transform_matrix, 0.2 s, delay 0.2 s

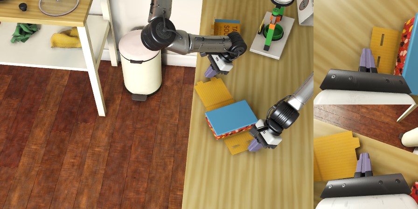R 315 -46 20, 21 -49 -85, -88 -47 6, 0. L 643 131 21, 31 -47 -83, -88 -47 -6, 0. Base. Camera 1450 -71 1354, -58 -10 -81, -13 99 -3
right matrix: 0.429 -0.880 0.205 0.315 -0.733 -0.472 -0.491 -0.046 0.529 0.060 -0.847 0.020; gripper: 0.000
left matrix: 0.363 -0.880 0.308 0.643 -0.744 -0.472 -0.472 0.131 0.561 -0.058 -0.826 0.021; gripper: 0.000
base: 0.000 0.000 0.000

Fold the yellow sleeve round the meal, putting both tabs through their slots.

right matrix: 0.407 -0.881 0.242 0.321 -0.747 -0.474 -0.467 -0.043 0.526 0.009 -0.851 0.042; gripper: 0.001
left matrix: 0.362 -0.880 0.307 0.639 -0.744 -0.472 -0.473 0.129 0.561 -0.057 -0.826 0.032
